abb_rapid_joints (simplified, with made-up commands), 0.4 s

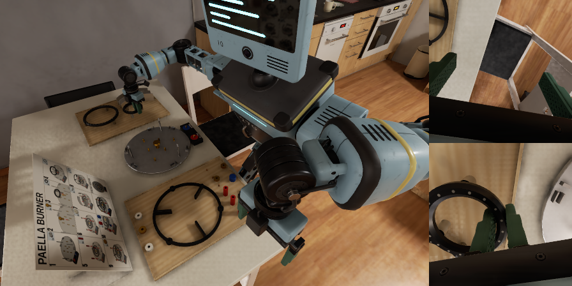R joints 110 96 -87 96 90 -82 -15, 375 -617 86, 0 0 -100, -27 96 0, 15. L joints 7 134 37 99 130 -88 32, 465 335 354, 0 0 -100, 0 100 0, 110. Torso joints 355. Base. Camera 666 440 815, -44 -57 -70, -79 62 -1
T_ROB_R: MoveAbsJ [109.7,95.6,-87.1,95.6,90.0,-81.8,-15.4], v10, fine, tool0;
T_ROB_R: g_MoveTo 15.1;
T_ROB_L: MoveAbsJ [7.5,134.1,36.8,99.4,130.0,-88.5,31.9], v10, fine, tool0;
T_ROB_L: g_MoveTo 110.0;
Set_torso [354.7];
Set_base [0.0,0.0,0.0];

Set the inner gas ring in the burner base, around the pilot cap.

T_ROB_R: MoveAbsJ [109.3,96.6,-83.0,110.7,89.5,-85.4,-18.4], v300, fine, tool0;
T_ROB_R: g_MoveTo 0.5;
